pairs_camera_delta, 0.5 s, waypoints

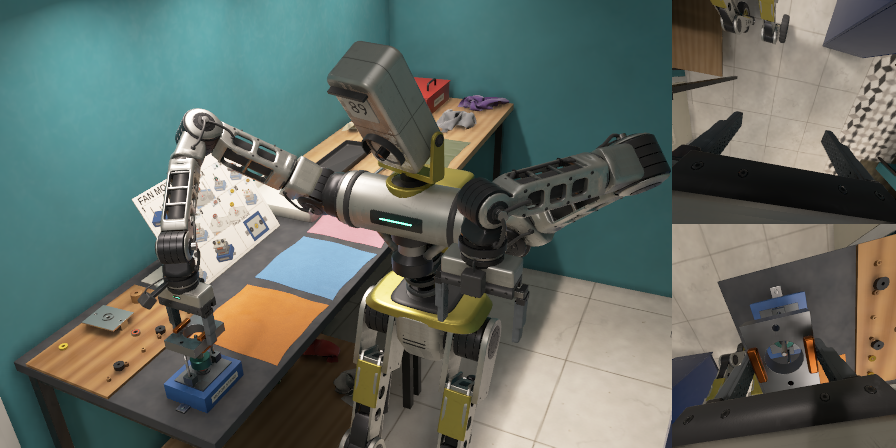R -294 226 1360, 8 87 49, -88 -17 44, 78. L 224 154 1024, 7 88 47, 86 19 -48, 110. Base. Camera 970, -7 -88 -47

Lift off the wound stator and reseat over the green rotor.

R: position x=+1 y=+4 z=+2 grip=-10 | L: position x=+1 y=+0 z=+0 | base forward=+0 left=+0 turn_left=+0.0
